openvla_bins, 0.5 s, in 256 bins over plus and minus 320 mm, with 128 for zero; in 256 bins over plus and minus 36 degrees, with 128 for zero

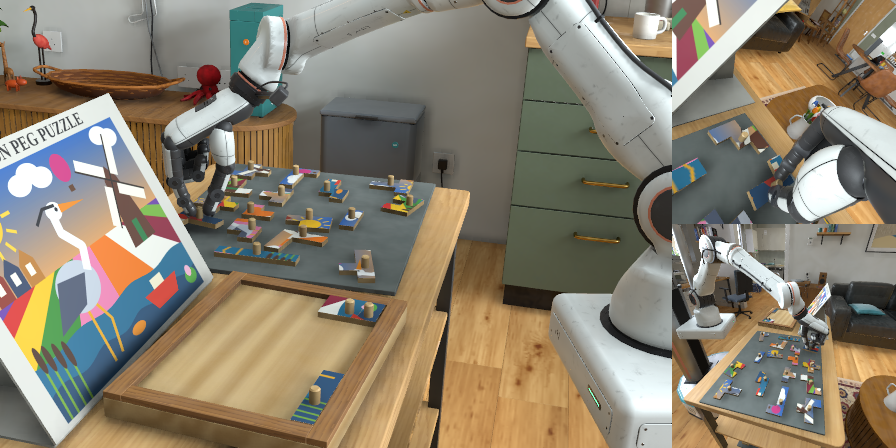R -225 -32 1396, -4 93 37, -98 2 -17, 0, tips 21 51 177, 23 80 178, 9 62 97, -14 58 86, -31 58 77. Base. Camera 1301, 3 -93 -37

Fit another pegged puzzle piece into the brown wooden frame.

128 122 126 128 128 128 0 128 128 128 128 128 128 128 128 128 128 128 128 128 128 128 128 128 128
